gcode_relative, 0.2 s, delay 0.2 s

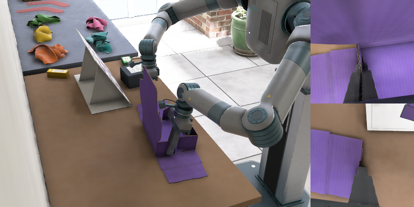R 512 -242 17, 0 12 -99, -4 -99 -12, 0. L 552 156 21, 27 -1 -96, -2 -100 0, 2. Base. Camera 936 1271 959, -24 -82 -52, -96 29 -1

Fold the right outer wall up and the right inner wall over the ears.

T1 G91 G1 X0.7 Y8.1 Z10.9 A7.4 B-0.2 C0.0 S12.0
T2 G91 G1 X0.0 Y0.0 Z0.0 A0.0 B0.0 C0.0 S0.3
